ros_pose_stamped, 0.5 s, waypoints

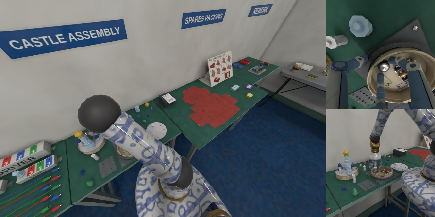R 462 128 31, 0 1 -100, -91 -42 -1, 51, tips 0 -41 147, 25 15 147, -26 15 147. Base. Camera 6 106 739, 56 -39 -73, -57 -82 0
pose: {position: {x: 0.4617, y: 0.1281, z: 0.0308}, orientation: {x: -0.842, y: 0.540, z: 0.001, w: 0.005}}
gripper: {position: 0.0511}
thumb: {thumb_x: 0.0000, thumb_y: -0.0409, thumb_z: 0.1467}
index: {index_x: 0.0254, index_y: 0.0148, index_z: 0.1475}
middle: {middle_x: -0.0265, middle_y: 0.0149, middle_z: 0.1469}
base: {forward: 0.0000, left: 0.0000, turn_left: 0.000}

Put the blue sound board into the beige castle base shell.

pose: {position: {x: 0.4621, y: 0.1269, z: 0.0507}, orientation: {x: -0.853, y: 0.522, z: 0.001, w: 0.005}}
gripper: {position: 0.0398}
thumb: {thumb_x: 0.0000, thumb_y: -0.0299, thumb_z: 0.1467}
index: {index_x: 0.0219, index_y: 0.0121, index_z: 0.1466}
middle: {middle_x: -0.0227, middle_y: 0.0131, middle_z: 0.1468}
base: {forward: -0.0001, left: 0.0000, turn_left: 0.000}
